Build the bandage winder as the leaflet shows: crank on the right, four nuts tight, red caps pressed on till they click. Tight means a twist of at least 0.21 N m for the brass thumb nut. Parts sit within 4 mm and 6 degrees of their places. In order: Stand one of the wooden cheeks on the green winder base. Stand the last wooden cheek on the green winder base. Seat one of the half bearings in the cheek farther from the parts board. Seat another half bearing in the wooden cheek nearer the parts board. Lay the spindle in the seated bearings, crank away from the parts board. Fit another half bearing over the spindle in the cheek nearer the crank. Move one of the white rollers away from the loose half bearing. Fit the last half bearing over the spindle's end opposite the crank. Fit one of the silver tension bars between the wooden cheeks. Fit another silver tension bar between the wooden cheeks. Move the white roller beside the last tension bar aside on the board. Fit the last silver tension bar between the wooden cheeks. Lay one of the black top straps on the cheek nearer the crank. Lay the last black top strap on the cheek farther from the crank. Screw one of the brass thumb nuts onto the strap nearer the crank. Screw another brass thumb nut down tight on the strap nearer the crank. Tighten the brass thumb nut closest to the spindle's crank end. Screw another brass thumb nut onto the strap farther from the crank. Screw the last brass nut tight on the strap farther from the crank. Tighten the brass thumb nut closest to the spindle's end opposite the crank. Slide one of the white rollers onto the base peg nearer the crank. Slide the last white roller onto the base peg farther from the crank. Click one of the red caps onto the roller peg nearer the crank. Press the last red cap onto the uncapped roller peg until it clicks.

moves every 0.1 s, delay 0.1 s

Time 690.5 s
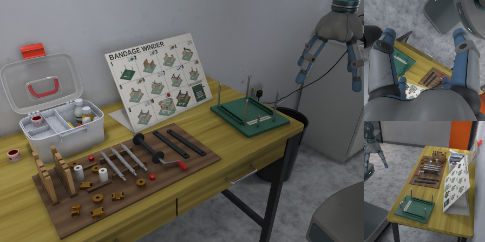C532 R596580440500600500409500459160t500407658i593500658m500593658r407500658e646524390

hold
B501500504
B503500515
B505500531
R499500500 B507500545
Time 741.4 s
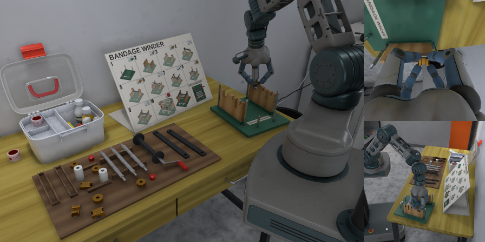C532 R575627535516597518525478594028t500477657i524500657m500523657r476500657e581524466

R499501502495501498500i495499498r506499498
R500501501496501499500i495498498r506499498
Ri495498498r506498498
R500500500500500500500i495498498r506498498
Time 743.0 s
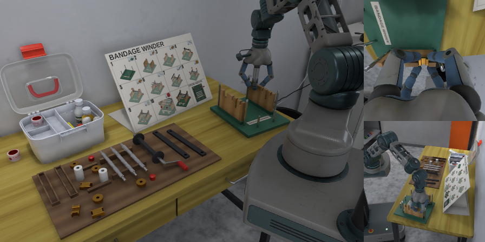C532 R575632536501600500528499596028t500477657i524500657m500523657r476500657e586530474

Ri496498498r506498497
Ri495498498r506498497
Ri495498498m499496498r506498497
R500500500i495498498m499496498r506498498
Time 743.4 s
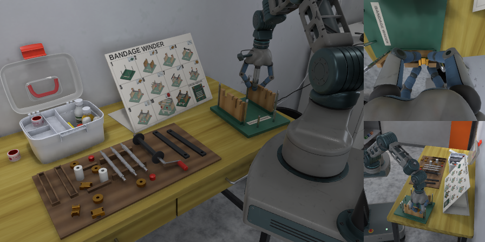C532 R575633536499600500528500596028t500476657i524500657m500523657r476500657e587531475

Ri495498498m499496498r506498498
Rt500502499i497499499m500498499r503499499
Rt500501500i499500500m500499500r501500500
Rt500498500i502500500m500502500r498500500
Rt500496500i503500500m500503500r497500500
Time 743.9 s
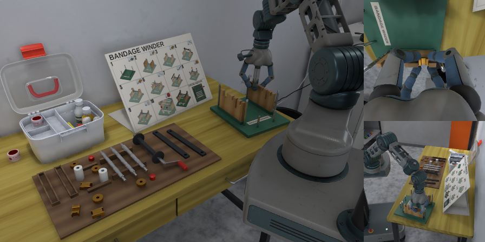C532 R575633536499600500528500596029t500476657i524500657m500524657r475500657e587531475

Rt500497500i503500500m500503500
Ri502500500
Rm500503500
Rt500499500i501500500
Ri501500500r499500500
Rt500499500
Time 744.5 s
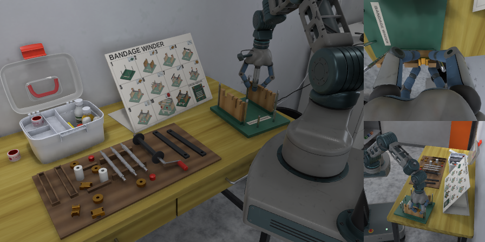C532 R575633536499600500528500596038t500472657i528500657m500529657r472500657e587531475

Ri501500500
R500496500t500498500i502500500m500501500r498500500
R500487500
R499477499
R499470499
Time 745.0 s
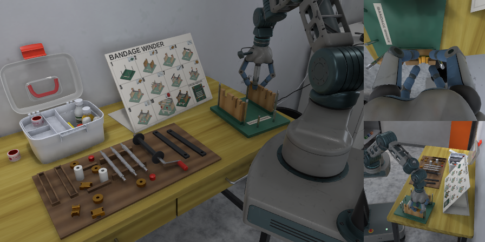C532 R575629536499600500528500596040t500470657i530500657m500530657r470500657e587530474

R494473494499501500500
R486484486e498491487
R476495476499501500500
R469502467500502500500
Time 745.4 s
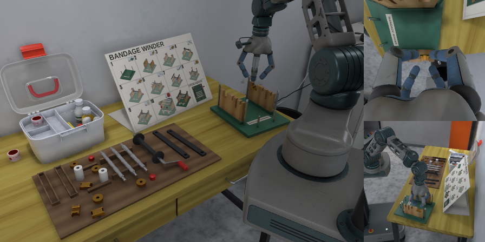C532 R571620531499600499529501596041t500470657i530500657m500530657r470500657e587525469

R462505461500502500500
R459506458500502500500
R458505457500502500500
R458505457499502500500
